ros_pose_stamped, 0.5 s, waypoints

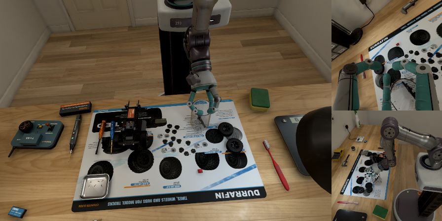R 497 32 139, 80 6 -60, -51 -47 -72, 24, tips 0 -19 111, 16 9 111, -16 9 111. Camera 840 -84 610, -62 -2 -79, 5 100 -6
pose: {position: {x: 0.4967, y: 0.0323, z: 0.1393}, orientation: {x: -0.773, y: 0.449, z: -0.370, w: 0.252}}
gripper: {position: 0.0238}
thumb: {thumb_x: 0.0000, thumb_y: -0.0186, thumb_z: 0.1110}
index: {index_x: 0.0161, index_y: 0.0093, index_z: 0.1112}
middle: {middle_x: -0.0161, middle_y: 0.0093, middle_z: 0.1108}

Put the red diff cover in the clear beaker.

pose: {position: {x: 0.5534, y: 0.0143, z: 0.1389}, orientation: {x: -0.922, y: 0.189, z: -0.330, w: 0.075}}
gripper: {position: 0.0240}
thumb: {thumb_x: 0.0000, thumb_y: -0.0187, thumb_z: 0.1110}
index: {index_x: 0.0163, index_y: 0.0093, index_z: 0.1111}
middle: {middle_x: -0.0163, middle_y: 0.0093, middle_z: 0.1107}
